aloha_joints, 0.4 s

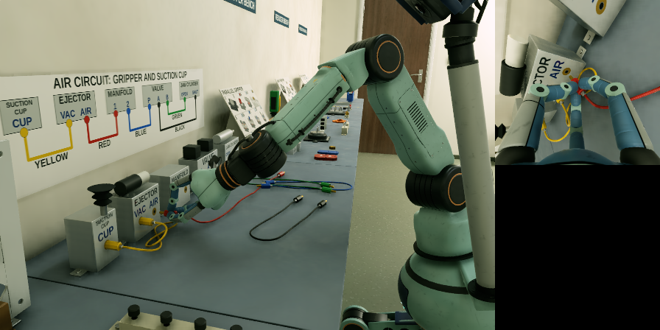R joints -44 17 101 -89 40 -71, 573 322 46, 81 0 -58, -58 1 -81, 6, tips 0 -7 142, 12 4 144, -12 4 144. Torso joints 21. Base. Camera 176 1053 371, 28 -92 -26, -96 -29 0
[-0.760, 0.293, 1.762, -1.552, 0.699, -1.246, 0.04, 0.000, -0.007, 0.142, 0.012, 0.004, 0.144, -0.012, 0.004, 0.144, 0.021, 0.000, 0.000, 0.000]

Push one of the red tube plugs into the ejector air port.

[-0.752, 0.320, 1.710, -1.509, 0.712, -1.286, 0.09, 0.000, 0.006, 0.133, -0.017, -0.009, 0.123, 0.015, -0.009, 0.124, 0.021, 0.000, 0.000, 0.000]
